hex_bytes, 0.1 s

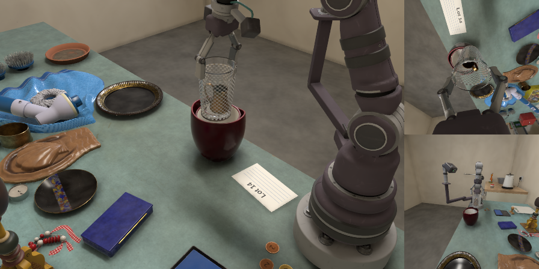R 24 300 614, -9 99 10, -75 0 -66, 72. Camera 550, -1 60 80, 100 1 0

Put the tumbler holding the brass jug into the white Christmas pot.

7C17B48278008008004E5
